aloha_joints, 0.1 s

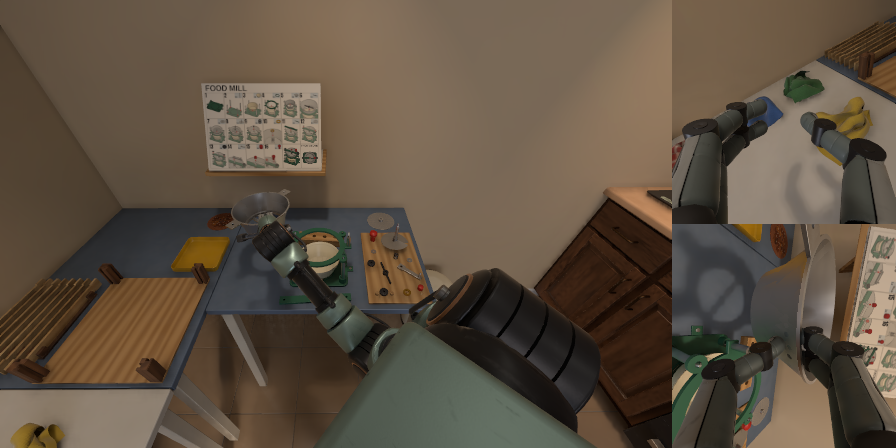R joints 16 8 105 -19 -67 28, 656 -366 271, 77 -39 -51, 45 -24 86, 0, tips 0 -7 143, 12 8 146, -12 10 147. L joints -17 11 128 -31 -52 108, 508 367 244, 84 43 -34, 29 -87 -39, 32, tips 0 25 145, 12 -24 147, -12 -24 147. Torso joints 805. Base. Head -48 40. Camera 110 -64 776, 51 -57 -64, -75 -66 0
[-0.305, 0.192, 2.233, -0.548, -0.905, 1.890, 0.26, 0.000, 0.025, 0.145, 0.012, -0.024, 0.147, -0.012, -0.024, 0.147, 0.277, 0.134, 1.826, -0.328, -1.163, 0.487, 0.00, 0.000, -0.007, 0.143, 0.012, 0.008, 0.146, -0.012, 0.010, 0.147, 0.805, 0.000, 0.000, 0.000, -0.844, 0.698]

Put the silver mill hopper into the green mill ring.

[-0.306, 0.194, 2.233, -0.547, -0.905, 1.893, 0.26, 0.000, 0.026, 0.145, 0.012, -0.024, 0.147, -0.012, -0.025, 0.147, 0.300, 0.062, 1.832, -0.532, -1.254, 0.592, 0.00, 0.000, 0.019, 0.127, 0.012, -0.015, 0.133, -0.012, -0.015, 0.132, 0.805, 0.000, 0.000, 0.000, -0.844, 0.698]
